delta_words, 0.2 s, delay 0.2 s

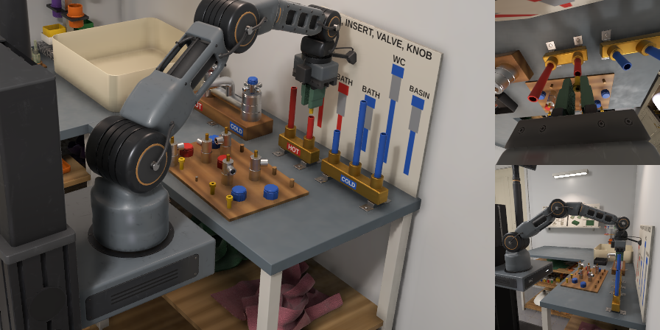R 187 739 1669, -1 100 0, 63 1 -78, 13. Base. Camera 1667, 2 48 88, 100 -5 0

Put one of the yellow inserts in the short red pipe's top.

R right 2 down 6 away 1 tipaway 0 close 4 B500500500
